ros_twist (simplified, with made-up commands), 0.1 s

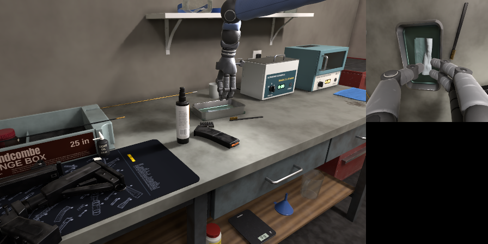R 990 -618 101, 11 -6 -99, -77 63 -12, 13, tips 0 -18 177, 15 17 178, -15 17 178. Camera 539 364 419, 52 -76 -39, -83 -56 -1

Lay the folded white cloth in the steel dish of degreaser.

twist: {linear: {x: -0.012, y: 0.003, z: 0.146}, angular: {x: 0.00, y: 0.00, z: 0.00}}
gripper: {position: 0.013}
thumb: {thumb_x: 0.000, thumb_y: 0.000, thumb_z: 0.000}
index: {index_x: 0.000, index_y: 0.000, index_z: 0.000}
middle: {middle_x: 0.000, middle_y: 0.000, middle_z: 0.000}
